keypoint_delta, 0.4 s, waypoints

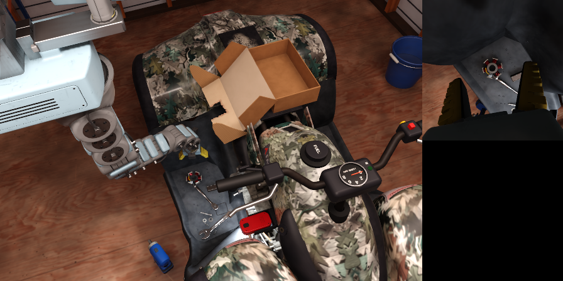R -177 1484 919, -1 98 21, 100 0 6, 92. Camera 1951, -5 83 56, 100 6 0

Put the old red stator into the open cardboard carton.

R499601500
